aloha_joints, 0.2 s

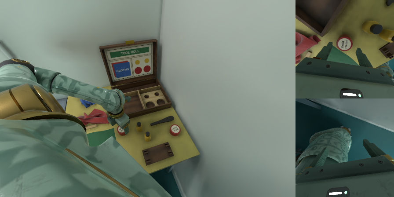R joints -23 -1 -8 98 18 -81 32, 186 -193 606, 0 0 -100, 0 -100 0, 110. L joints 1 81 -36 135 77 -84 77, 246 345 841, -1 1 -100, -3 -100 -1, 75. Torso joints 352. Base. Head 41 49. Camera 119 52 1386, 50 43 -75, 66 -75 0
[0.021, 1.406, -0.622, 2.363, 1.350, -1.472, 1.348, 0.68, -0.403, -0.010, -0.145, 1.705, 0.322, -1.422, 0.559, 1.00, 0.352, 0.000, 0.000, 0.000, 0.720, 0.850]

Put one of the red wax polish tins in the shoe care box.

[0.016, 1.387, -0.629, 2.344, 1.331, -1.468, 1.338, 0.65, -0.403, -0.010, -0.145, 1.705, 0.321, -1.422, 0.559, 1.00, 0.352, 0.000, 0.000, -0.001, 0.719, 0.851]
